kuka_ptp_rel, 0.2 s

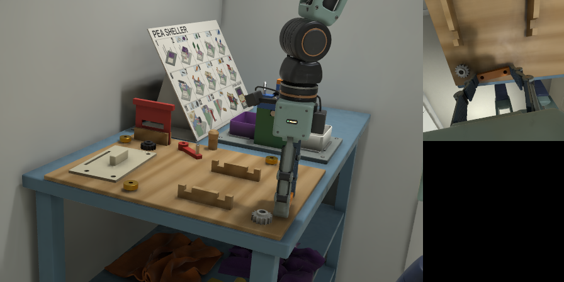R joints -16 22 13 138 -14 21 32, 315 149 890, 0 0 -100, 14 -99 0, 83. Torso joints 389. Base. Camera 116 995 1262, 36 -88 -31, -91 -40 6

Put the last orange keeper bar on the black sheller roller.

PTP_REL {A1 1.25, A2 -1.66, A3 0.85, A4 0.10, A5 1.04, A6 1.51, A7 -0.92}
GRIP(73.0)
